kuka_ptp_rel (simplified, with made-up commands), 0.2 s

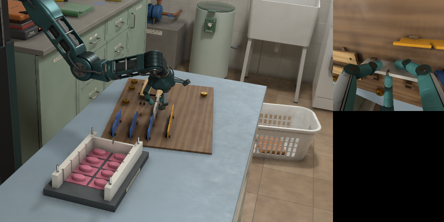R joints 3 35 77 54 -99 126, 552 100 47, -14 26 -96, -33 -92 -20, 30, tips 0 -23 152, 20 12 152, -20 12 153. Torso joints 673. Base. Camera 984 -1466 800, -22 87 -44, 96 28 8

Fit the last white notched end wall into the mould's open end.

PTP_REL {A1 -0.06, A2 0.01, A3 -0.43, A4 -0.06, A5 0.29, A6 -0.31}
GRIP(30.2)
